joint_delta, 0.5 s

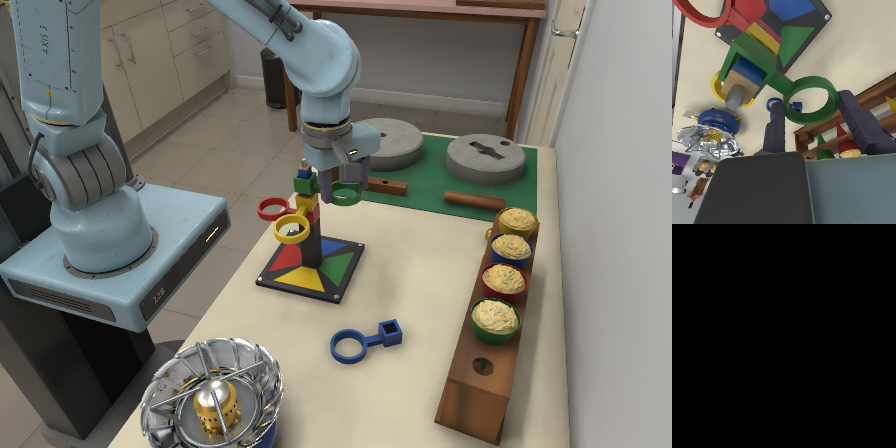R joints 20 19 33 115 -29 58 -136, 479 48 179, 0 0 -100, 64 77 0, 52. Torso joints 468. Base. Camera 687 -497 568, -27 75 -61, 95 32 -3

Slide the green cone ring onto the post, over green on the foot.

R495510495509498478520515
